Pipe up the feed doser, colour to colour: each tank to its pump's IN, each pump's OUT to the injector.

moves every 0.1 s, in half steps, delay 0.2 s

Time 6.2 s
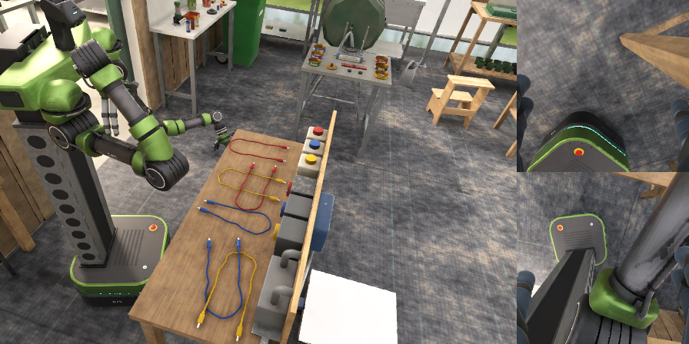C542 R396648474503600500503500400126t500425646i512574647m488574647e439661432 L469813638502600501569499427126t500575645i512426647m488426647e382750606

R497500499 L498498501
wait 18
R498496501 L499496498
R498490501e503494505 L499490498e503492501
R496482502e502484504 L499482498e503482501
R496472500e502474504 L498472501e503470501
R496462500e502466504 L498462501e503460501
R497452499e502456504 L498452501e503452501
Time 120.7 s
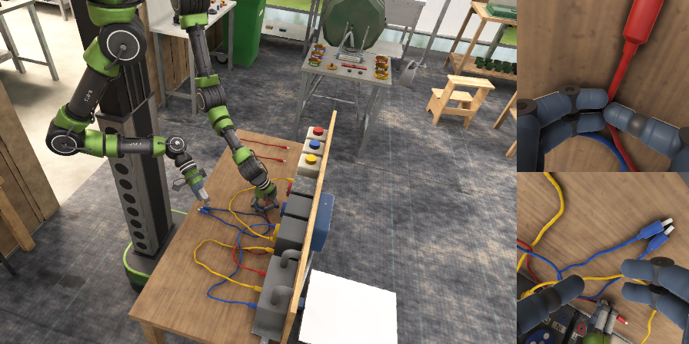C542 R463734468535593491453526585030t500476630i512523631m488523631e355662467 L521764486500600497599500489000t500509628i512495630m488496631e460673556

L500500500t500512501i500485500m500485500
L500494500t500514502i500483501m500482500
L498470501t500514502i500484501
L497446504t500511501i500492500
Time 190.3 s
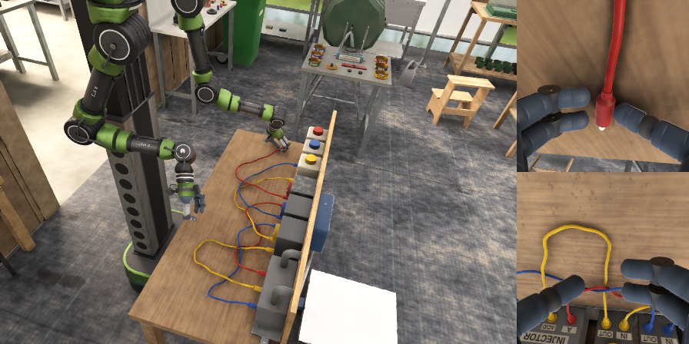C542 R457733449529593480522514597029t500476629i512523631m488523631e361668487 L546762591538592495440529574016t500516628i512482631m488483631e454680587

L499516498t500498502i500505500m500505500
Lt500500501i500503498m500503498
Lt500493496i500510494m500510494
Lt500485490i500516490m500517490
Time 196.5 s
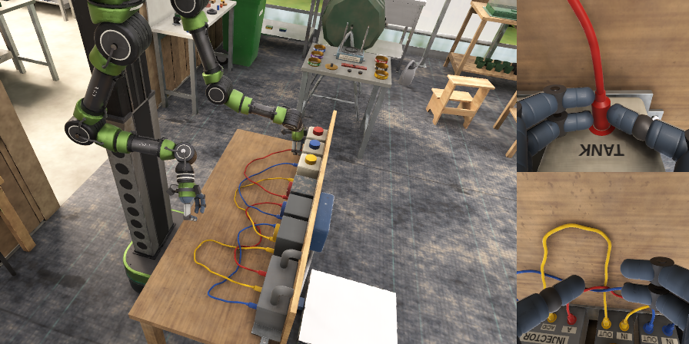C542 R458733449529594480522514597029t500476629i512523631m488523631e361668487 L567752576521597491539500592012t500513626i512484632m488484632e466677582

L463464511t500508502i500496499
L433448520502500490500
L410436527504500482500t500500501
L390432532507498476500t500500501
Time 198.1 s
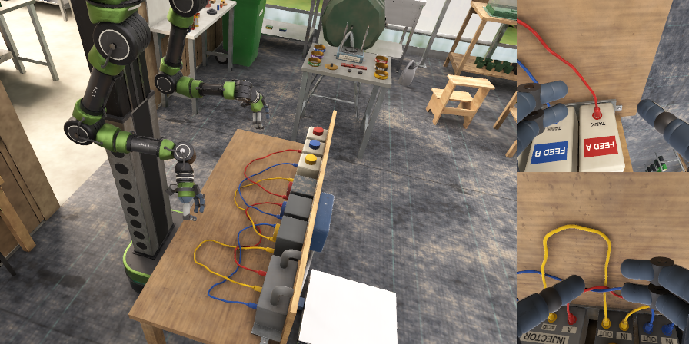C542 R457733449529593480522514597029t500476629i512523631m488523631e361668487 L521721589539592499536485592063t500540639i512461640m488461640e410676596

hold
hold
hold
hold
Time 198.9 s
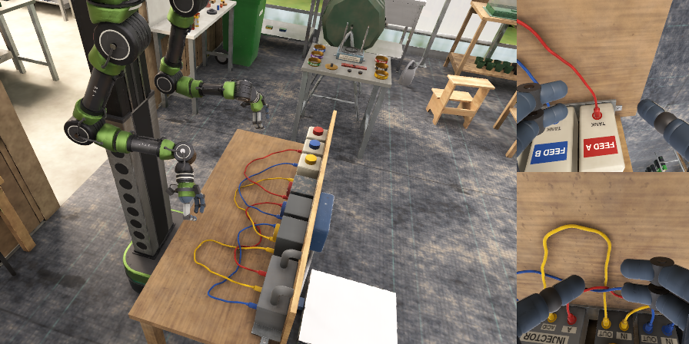C542 R457733449529593480522514597029t500476629i512523631m488523631e361668487 L521721589539592500536485592063t500540639i512461640m488461640e410676596

hold
hold
hold
hold
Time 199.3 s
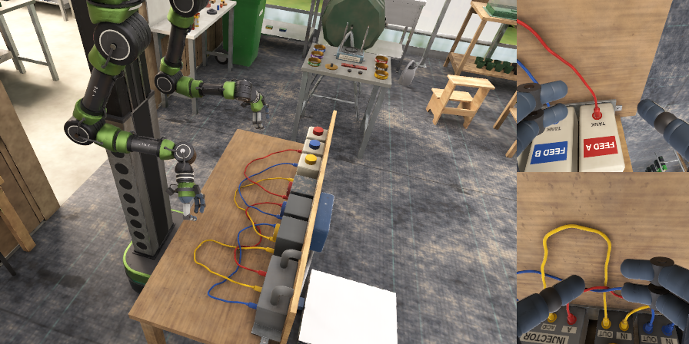C542 R457733449529593480522514597029t500476629i512523631m488523631e361668487 L521721589539592500536485592063t500540639i512461640m488461640e410676596

done
